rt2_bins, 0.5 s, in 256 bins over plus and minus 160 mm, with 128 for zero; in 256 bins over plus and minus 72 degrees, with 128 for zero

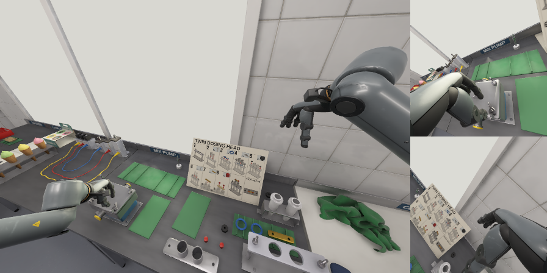R 530 -275 482, 0 0 -100, 100 0 0, 96, tips 17 -13 122, 29 106 123, 6 107 125, -18 107 121. L 455 416 187, -1 0 -100, -95 -32 1, 11, tips 17 -27 124, 25 -66 125, 6 -44 74, -13 -41 66. Base. Camera 139 3 719, 83 3 -55, 4 -100 0

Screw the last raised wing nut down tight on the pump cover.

0 128 128 128 128 128 128 0 128 128 128 128 128 128 128 128 128 128 128 128 125 129 115 128 127 188 224 128 128 128 128 128 128 128 128 128 128 128 128 128 128 128
